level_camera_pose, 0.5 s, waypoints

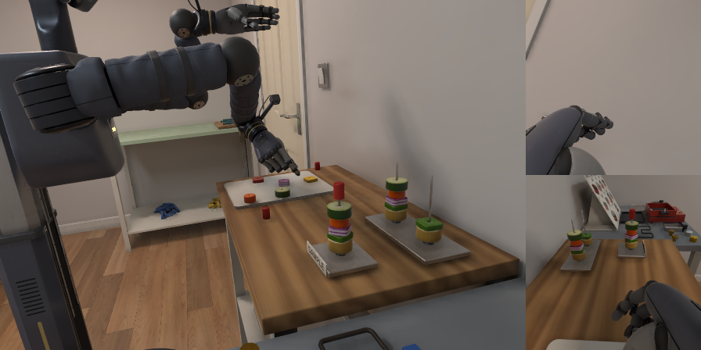R 67 244 889, 62 79 -2, 0 -3 -100, 34, tips 15 13 124, 15 80 125, 7 43 74, -10 40 66, -22 39 59. L 19 -152 985, 86 31 -41, -50 36 -79, 96, tips 15 12 123, 21 -106 124, 4 -106 125, -13 -107 122, -28 -104 102. Camera 324, -2 28 96, 100 9 0
R517561472562579498500497400034t500500500i500500500m500500500r500500500l500500500 L505462496586531459450536421096t500500500i500500500m500500500r500500500l500500500

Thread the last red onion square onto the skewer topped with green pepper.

R506568492561579496497497400034l501500500
